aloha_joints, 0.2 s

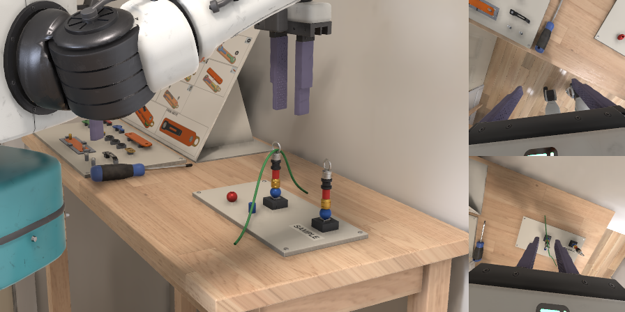R joints 112 29 -108 66 -70 91 58, 572 -226 173, 1 0 -100, -40 -92 0, 40. L joints 104 35 -95 107 -78 90 -109, 423 123 128, 0 0 -100, 0 -100 0, 128. Torso joints 345. Base. Camera -580 -701 448, 86 43 -28, 45 -89 0
[1.818, 0.605, -1.655, 1.859, -1.359, 1.567, -1.896, 1.00, 1.954, 0.514, -1.893, 1.159, -1.225, 1.588, 1.004, 0.32, 0.345, 0.000, 0.000, 0.000]

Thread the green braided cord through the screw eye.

[1.818, 0.605, -1.655, 1.860, -1.360, 1.567, -1.896, 1.00, 1.990, 0.556, -1.880, 1.350, -1.212, 1.575, 1.150, 0.32, 0.345, 0.000, 0.000, 0.000]
